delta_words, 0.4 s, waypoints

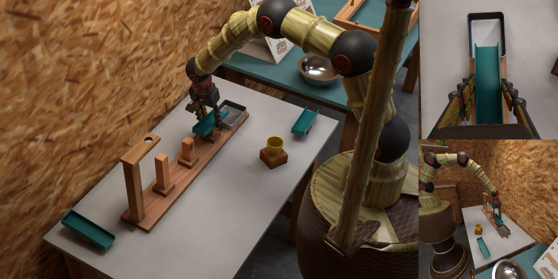R 1 1329 1531, 14 96 23, 85 1 -53, 49. Base. Camera 1415, 0 68 73, 100 0 0

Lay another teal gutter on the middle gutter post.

R right 1 down 1 open 13 B500500500
